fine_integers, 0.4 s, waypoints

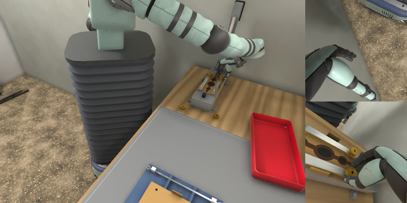R 498 -134 839, 0 0 -100, -48 88 0, 22, tips 16 22 104, 20 56 105, 6 57 106. L -102 383 500, -68 30 -67, -70 0 71, 81, tips 13 10 103, 18 -89 104, 3 -89 105. Base. Camera -3 -906 1366, 15 75 -64, 98 -17 3
49827,-13437,83912,-7705,30452,-77,2177,1643,2200,10446,2027,5562,10524,586,5712,10564,-10202,38329,49987,17144,-19430,-10525,8060,1272,1028,10333,1780,-8899,10427,344,-8949,10526,0,0,0

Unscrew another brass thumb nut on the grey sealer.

49735,-13613,83868,5544,30955,-134,2569,1532,2015,10443,1957,5847,10532,596,5899,10567,-10228,38284,50023,17157,-19435,-10524,8060,1268,1027,10333,1784,-8897,10428,344,-8946,10526,7,-4,-2
